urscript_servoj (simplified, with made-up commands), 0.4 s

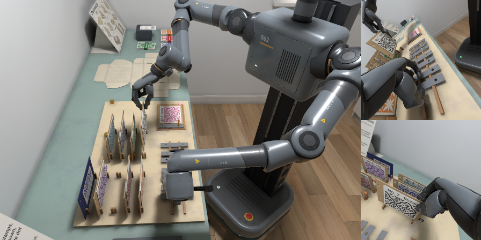R joints 25 89 -46 135 32 -64 110, 524 -274 177, 15 23 -96, 83 -56 0, 0, tips 17 40 123, 24 55 124, 6 54 124, -13 41 58. L joints 57 23 -51 55 95 -80 -84, 601 49 34, 0 0 -100, 40 92 -1, 13, tips 17 -26 108, 26 -66 109, 6 -44 75, -13 -40 67. Torso joints 638. Base. Camera 924 459 814, -48 -59 -65, -80 60 3
right: servoj([0.4314, 1.5500, -0.8108, 2.3563, 0.5570, -1.1152, 1.9168])
right: rq_move(255)
right: set_thumb([0.017, 0.040, 0.123])
right: set_index([0.024, 0.055, 0.124])
right: set_middle([0.006, 0.054, 0.124])
right: set_ring([-0.013, 0.041, 0.058])
left: servoj([1.0014, 0.4071, -0.8875, 0.9566, 1.6608, -1.3896, -1.4649])
left: rq_move(220)
left: set_thumb([0.017, -0.026, 0.108])
left: set_index([0.026, -0.066, 0.109])
left: set_middle([0.006, -0.044, 0.075])
left: set_ring([-0.013, -0.040, 0.067])
set_torso([0.638])
set_base([0.000, 0.000, 0.0000])

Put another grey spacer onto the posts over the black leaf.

right: servoj([0.4418, 1.5725, -0.7940, 2.3612, 0.6264, -1.1113, 1.8991])
right: set_thumb([0.021, 0.066, 0.110])
right: set_index([0.023, 0.041, 0.118])
right: set_middle([0.006, 0.042, 0.118])
right: set_ring([-0.013, 0.042, 0.056])
left: servoj([1.0005, 0.4085, -0.8874, 0.9592, 1.6608, -1.3893, -1.4641])
left: set_index([0.025, -0.066, 0.109])
left: set_ring([-0.013, -0.040, 0.066])
set_base([0.000, 0.000, 0.0005])
